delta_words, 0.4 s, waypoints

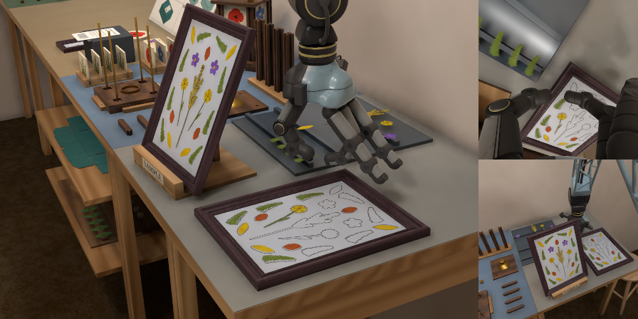R 114 514 1044, 2 100 -2, 83 -3 -56, 20, tips 0 -23 158, 30 122 160, 0 21 161, -30 123 159. Camera 560, -2 44 90, 100 4 0

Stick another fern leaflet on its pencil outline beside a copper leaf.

R left 42 up 11 away 112 tipnear 3 cw 17 tipright 3 open 1t500500499i500504496m500500499r500503497
